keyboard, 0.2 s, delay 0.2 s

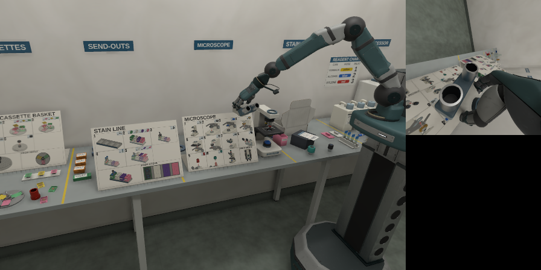R 219 448 1303, -14 82 55, -86 18 -49, 52, tips 14 15 124, 23 82 125, 6 83 126. Base. Camera 796, 1 43 90, 100 -3 0

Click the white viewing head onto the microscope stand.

> x15 B 0 0 -0.7
